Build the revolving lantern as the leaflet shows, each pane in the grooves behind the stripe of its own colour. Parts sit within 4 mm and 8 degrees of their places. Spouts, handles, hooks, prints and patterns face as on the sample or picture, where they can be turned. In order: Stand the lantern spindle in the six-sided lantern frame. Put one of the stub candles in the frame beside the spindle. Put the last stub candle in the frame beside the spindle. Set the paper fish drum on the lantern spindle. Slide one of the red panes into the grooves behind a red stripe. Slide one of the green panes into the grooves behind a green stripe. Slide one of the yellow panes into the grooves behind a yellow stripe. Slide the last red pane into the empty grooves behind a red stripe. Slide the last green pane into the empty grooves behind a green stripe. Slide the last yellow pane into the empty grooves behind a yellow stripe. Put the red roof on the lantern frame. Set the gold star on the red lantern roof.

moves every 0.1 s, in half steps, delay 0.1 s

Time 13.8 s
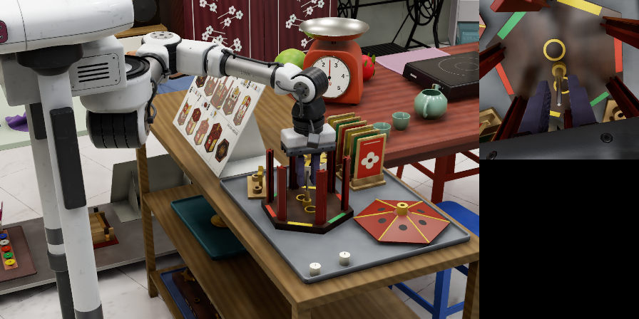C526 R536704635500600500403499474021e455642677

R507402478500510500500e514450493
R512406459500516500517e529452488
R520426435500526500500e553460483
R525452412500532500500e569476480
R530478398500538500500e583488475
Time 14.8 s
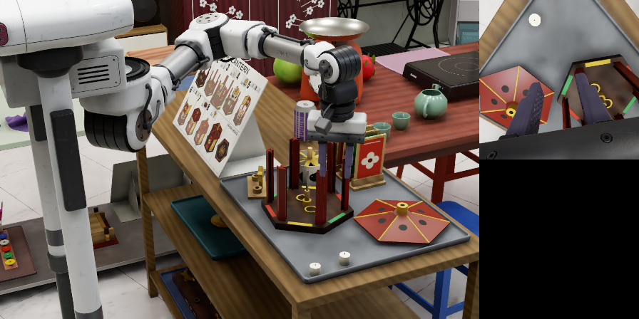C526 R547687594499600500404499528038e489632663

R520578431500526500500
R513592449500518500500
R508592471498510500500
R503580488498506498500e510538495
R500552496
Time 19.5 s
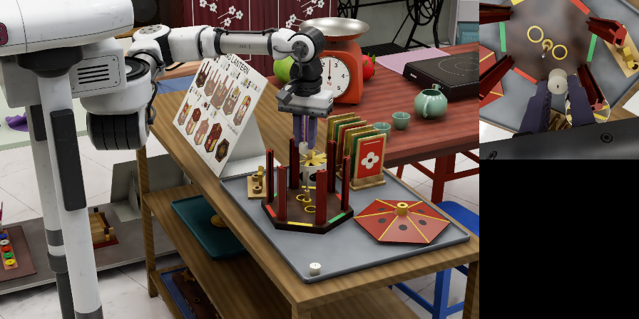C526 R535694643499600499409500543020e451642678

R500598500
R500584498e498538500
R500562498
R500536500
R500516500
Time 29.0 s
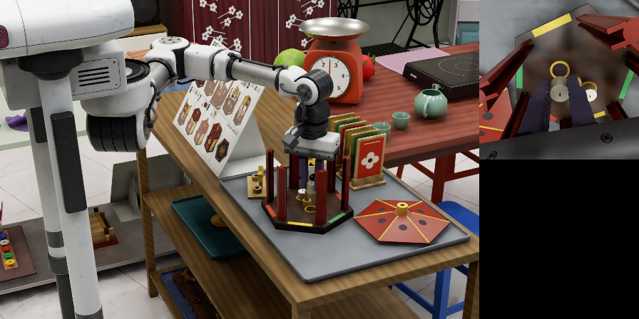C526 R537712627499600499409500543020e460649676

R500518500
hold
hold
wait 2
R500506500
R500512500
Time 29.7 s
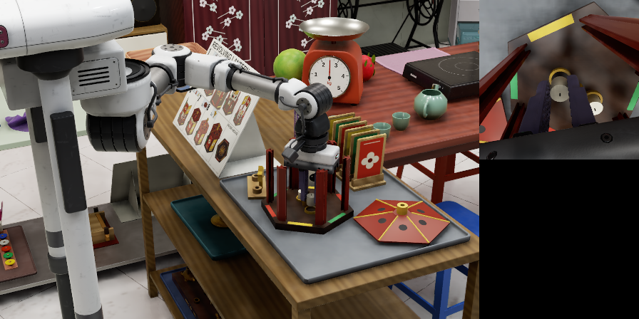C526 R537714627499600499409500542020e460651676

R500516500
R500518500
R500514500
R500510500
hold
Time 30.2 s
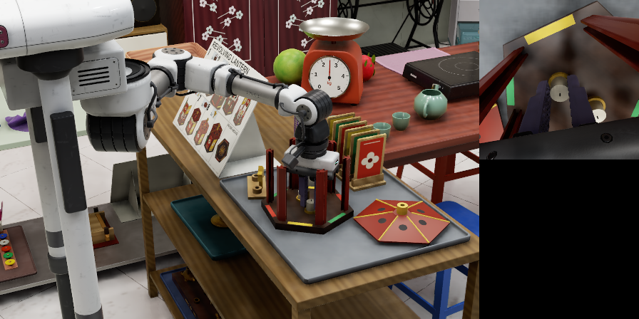C526 R537719627499600499409500542020e460653676

hold
hold
R500500500500500500510
R500500500500500500508
hold
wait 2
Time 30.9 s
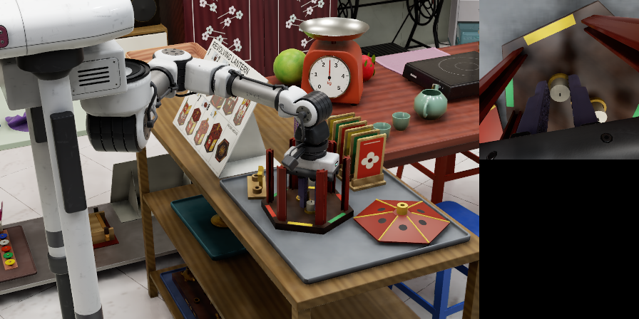C526 R537719627499600499409500542028e460653676

hold
R500494500
R500482500e502482500
R500460500
R500432500
R500412508
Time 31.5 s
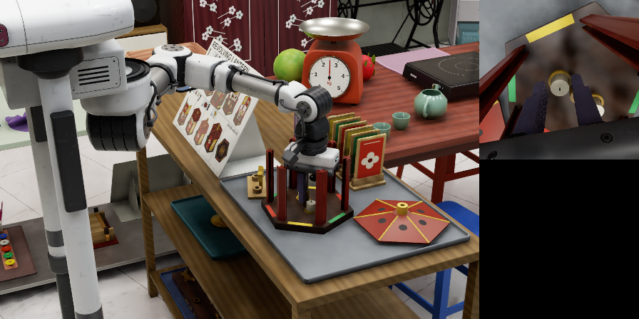C526 R537713627499600499409500542028e460648676

R501402518e492450500
R502404534e484448501
R503414552
R504434574500500500504
R505454590
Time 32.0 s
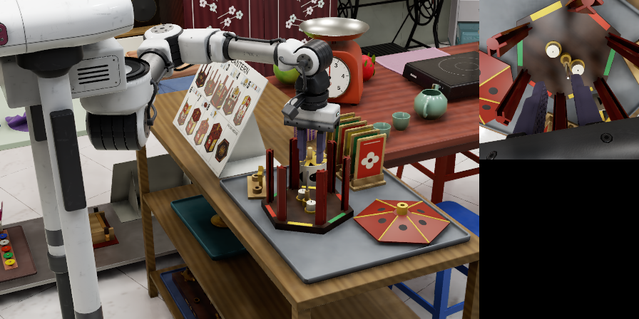C526 R538688636500600499410500543028e455637677

R503476600
R504492604e472498504
R504510602e478504503
R505530596e484516503
R504552576e492526502
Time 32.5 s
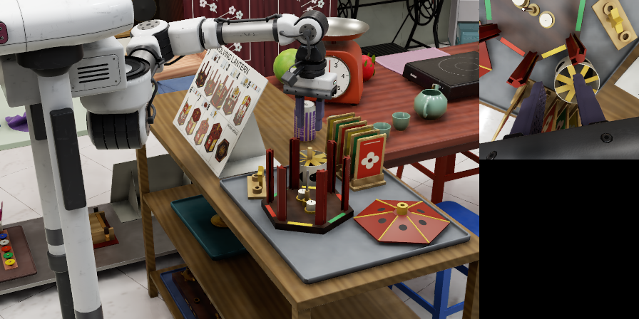C526 R539687665500600499410500543032e449639678

R503564548
R501558522
R500538508
R500520500
hold
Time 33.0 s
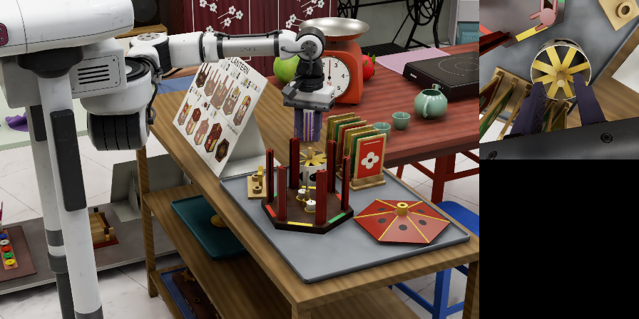C526 R540698671500600499410500543032e449645678

hold
hold
hold
R502506504
R505514510
R507526514
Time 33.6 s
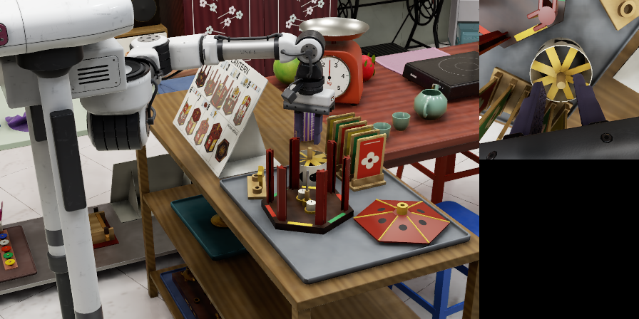C526 R540700672500600500410500543032e449646678

R507536514
R505540510e506512500
R502538504
R500526500
R500514500500500500477
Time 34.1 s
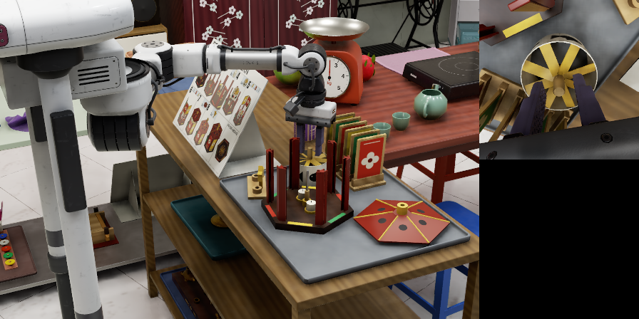C526 R541709674500600499410500543032e450650678

R500506500
hold
hold
hold
hold
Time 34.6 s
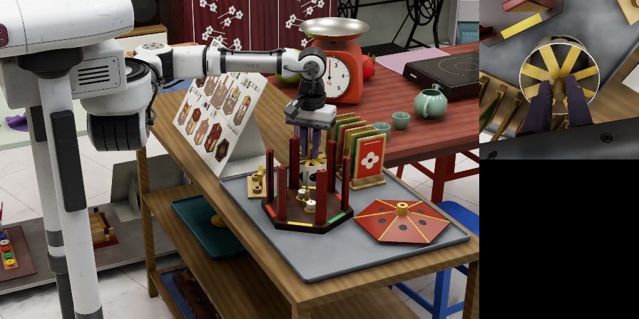C526 R541710674500600500410500543012e450650678

R500498500
R500488500
R500476500500506500500
R500464500500528500500
R500456500500552500500
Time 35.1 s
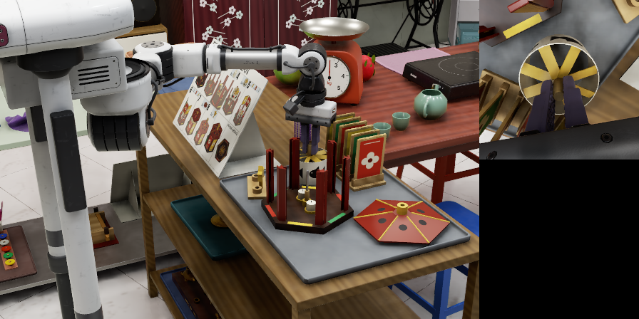C526 R541705674500600500413500550011e450648678

R500452500500566500500
R500450500500574500500e500472500
R498452500500578500500e500470498
R500452500500578500500e498472498
R500454500500576500500e502480498
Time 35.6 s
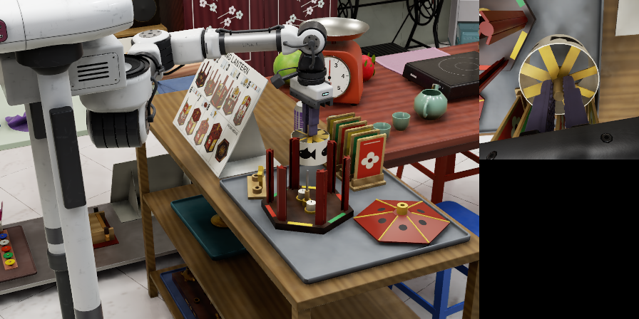C526 R541693674500600500463500593011e450642678

R502446502500576500500
R500450500500578500500
R500452500500578500500
R500454498500578500500e504480498
R500456496500578500500e500470496
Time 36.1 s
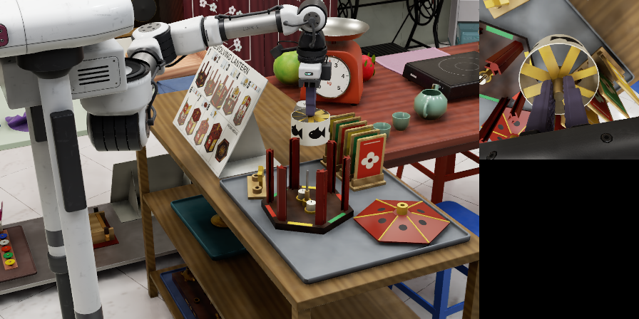C526 R541679674500600500533500594011e451637677

R497460490500576500500e498456494
R497464486500576500500e500462494
R497468480500578500500e502484498
R499474476500578500500e500480496
R498480470500578500500e498468494
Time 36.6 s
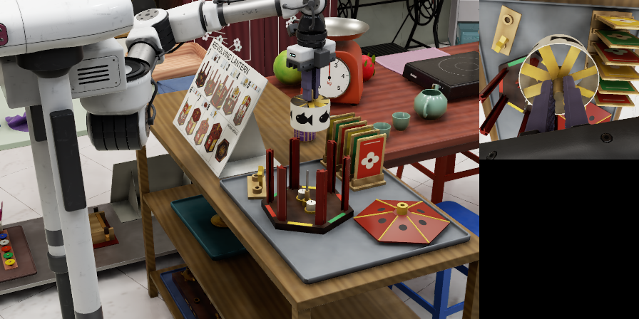C526 R541670670500600499587500550011e451629676

R494484466500576500500e498480496
R494486460500576500500e500500500
R496492456500576500500e502502500
R495496452500578500500e496482496
R493496450500578500500e500482496
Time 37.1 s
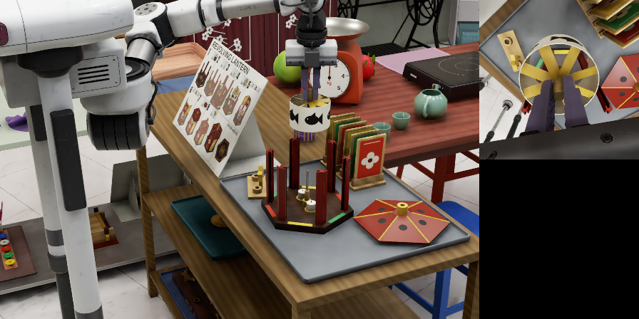C526 R539667659500600500598500481011e451625675

R493496448500576500500e502500500
R495498448498576500500e510512501
R495502450498578500500e512512501
R495506448500578500500e506492498
R493520448500576500500e506492498
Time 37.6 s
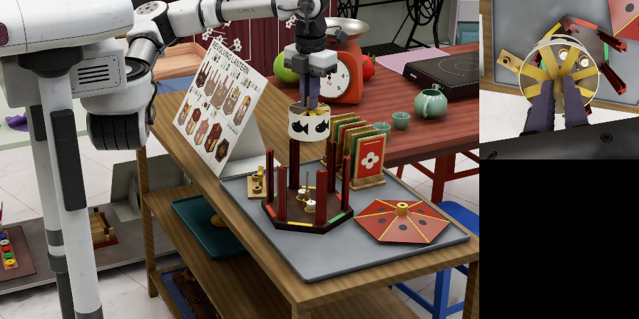C526 R537667645500600500562500421011e452625675

R493538450500574500500e510514501
R496568458500564500500e510540507
R496588468500550500500e509554510
R497588480498530500500e504550508
R499574490498514500500
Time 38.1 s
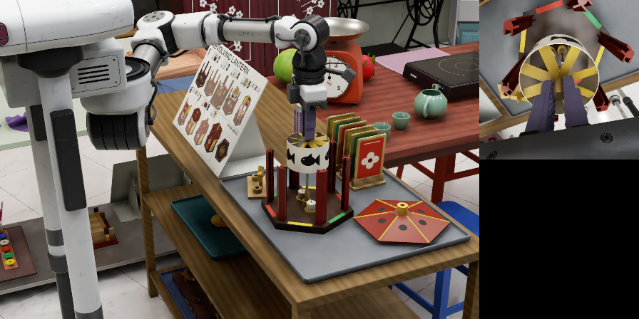C526 R536687635500600499514499401011e454634676

R500550496500506500500
R500526498
R500510500
hold
hold
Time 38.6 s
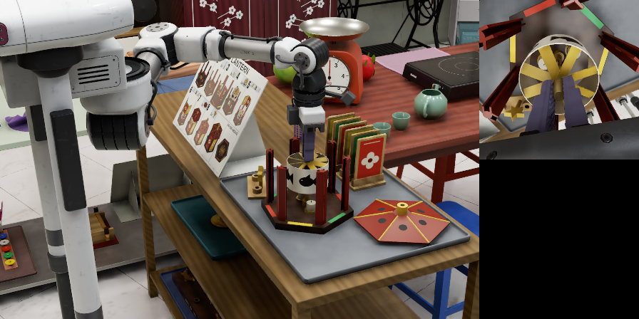C526 R536692635500600499512499401011e455638677

hold
R500506500
R500514500
R500518500500498500500
R500518500
R500520500
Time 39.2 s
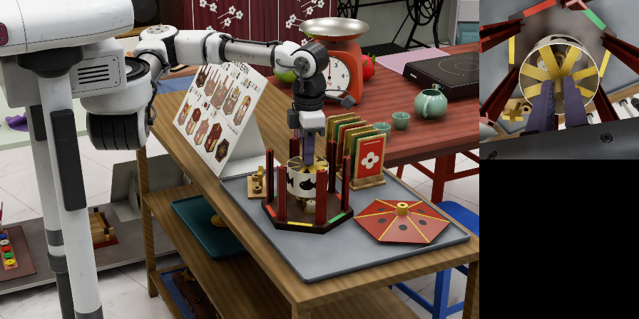C526 R536696635500600500513500401011e455640677

R500520500
R500516500
R500510500
R500506500
hold
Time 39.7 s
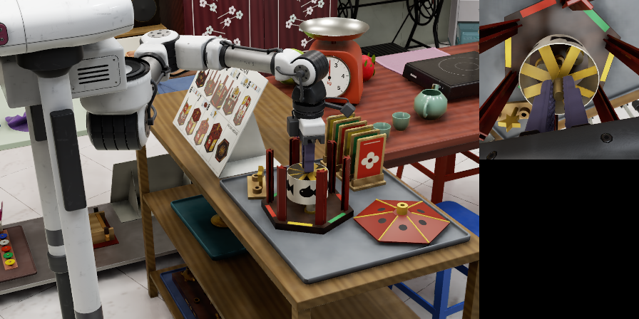C526 R536699635500600499513500401011e455642677

hold
R500500500500500500512
hold
hold
hold
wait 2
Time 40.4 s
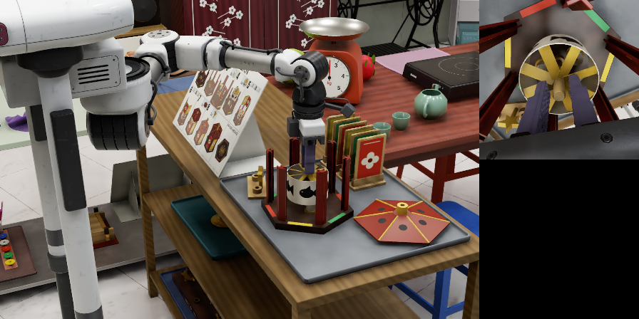C526 R536699635500600499513500401023e455643677

R500498500
R500490500
R502476502e498484500
R508454508e502468498
R521436515502498500493
R542438528502492500500
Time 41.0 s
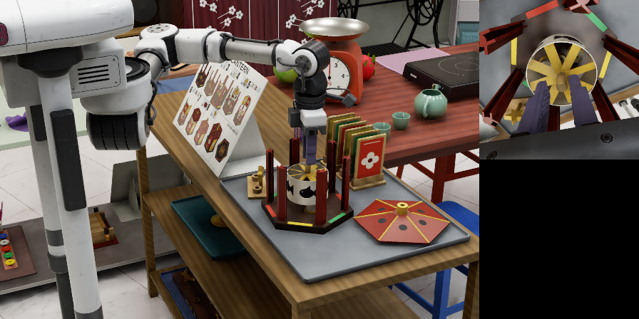C526 R538690636500600500513500401023e456637677

R562452541502488500500
R575472550504486502500e555480485
R581486554504486502500e559484483
R583494556504486500500e561492481
R581496558506486500500e567492476
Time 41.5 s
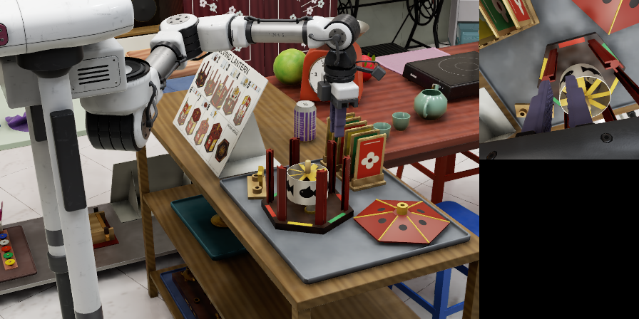C526 R557683649499600502525502403016e471633672

R581496556506484500500e569494472
R577496552504486500500e566498470
R560504543504490500500e555504475
R542512532504492500500e537506482
R521516517
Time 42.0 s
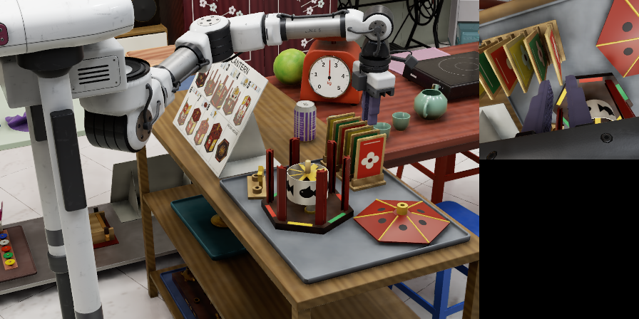C526 R575683660497600505536506407016e486633665

R508514508
hold
hold
hold
R500510500
R500522500
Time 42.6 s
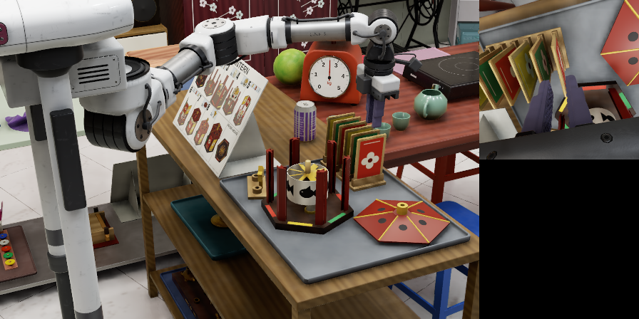C526 R576685661498600506536506407016e487634665

R498536500502498500500
R498546502
R498550502
R498546502e500514502
R500534502e496512502
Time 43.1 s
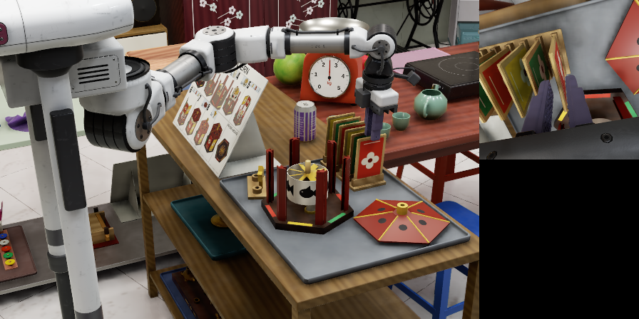C526 R576695662498600507537507407016e486639666

R500518502500500500484e502508500
R500508500
hold
hold
hold
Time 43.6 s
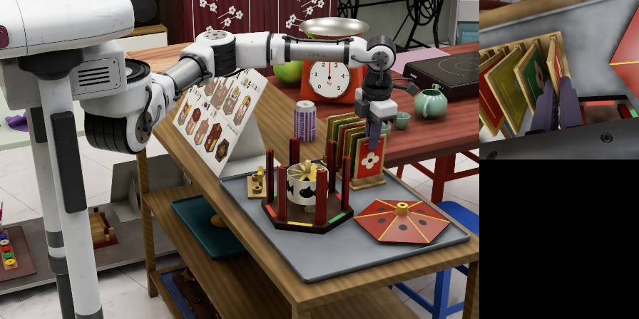C526 R576699662498600507537507407004e486640666

hold
R500498500
R500490500
R500478500
R502468498
R502456496
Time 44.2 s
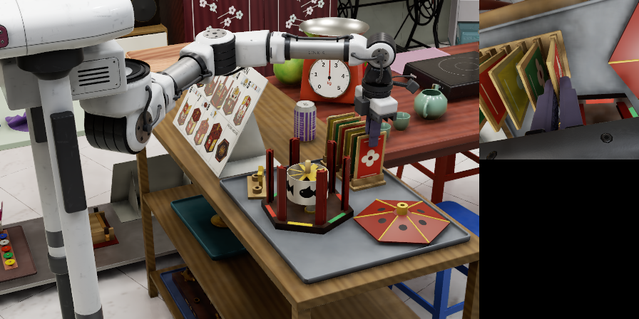C526 R576696662498600507537507407004e486639666

R500438494500498500500
R500420492500496500500e504454492
R493408486500490500500
R489402481500482500500
R481404475498472500500e492452492
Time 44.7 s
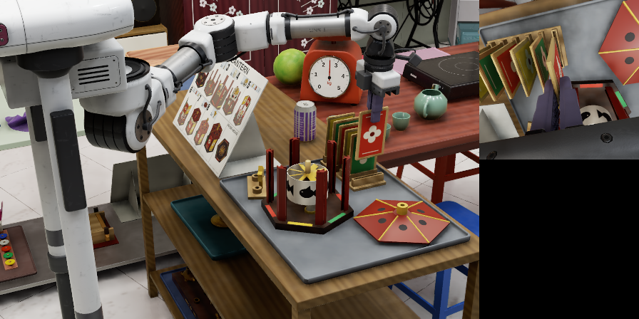C526 R574674659498600507544507411004e486628664

R472408469496462500500e482452495
R462416462496450498500e474452499
R454424456496440498500e466456502
R449436453496432496500e460458504
R449450453496428496500e456466506
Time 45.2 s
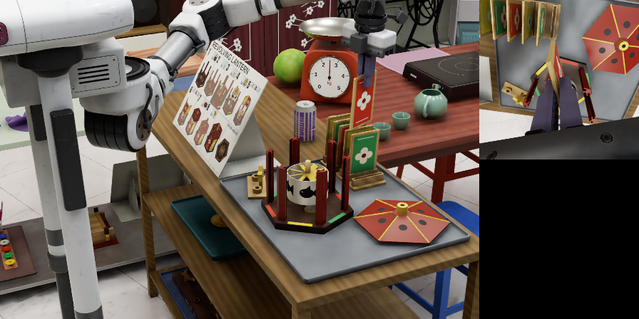C526 R565653650498600503577504436004e478616664

R454472458496426498500e456472506
R462496464498426498500e462478506
R473526473498428498500e468490508
R481546481498430498500e474498507
R489556491500442500500e482504507
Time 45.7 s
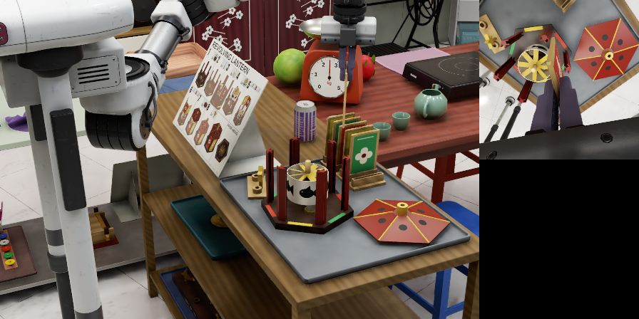C526 R555653640500600499600500504004e469611666

R496550496500458500500
R500536500500474500500
R500520502500486500500
R500508500
hold
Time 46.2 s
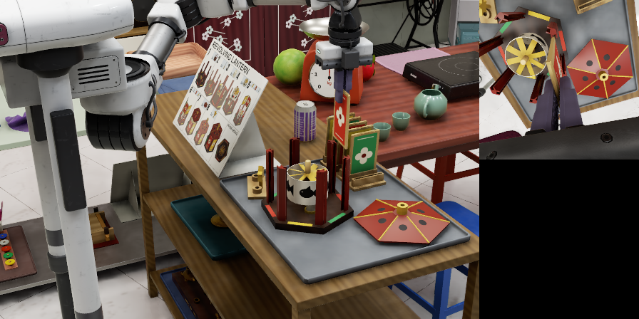C526 R554662640500600500597501526004e468613667

hold
R500508500500500498500
R500516500
R500520500
R502524500
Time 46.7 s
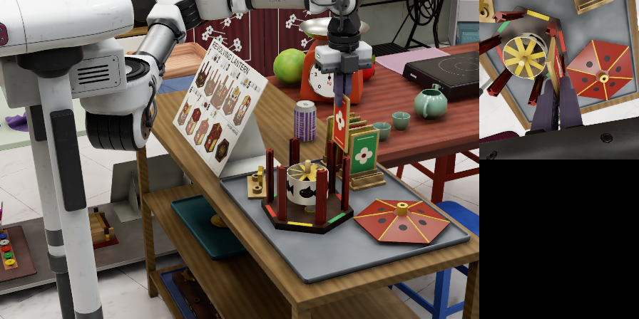C526 R554664640500600500597500526004e467614668

R500534500e498510504
R500546500e498514506
R500562500e501526510
R500576500e503534512
R500584500e505536510
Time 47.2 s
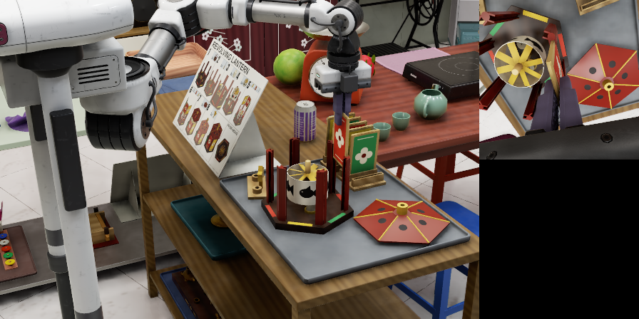C526 R554678640500600500597500526004e468620670

R500582500e505538510
R500572500e504534508
R500560500e504528506
R500540500
R500520500
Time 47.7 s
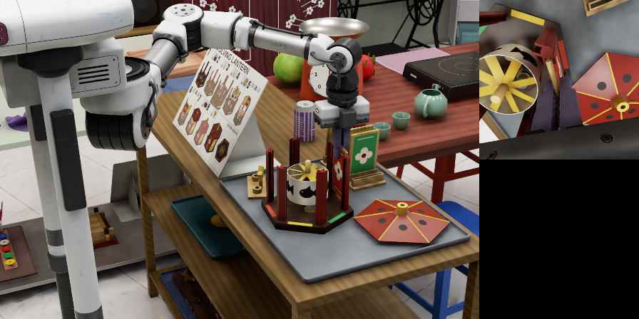C526 R554696640500600500597500526004e469628672

R500508500
hold
hold
hold
R500500500500500502512
hold
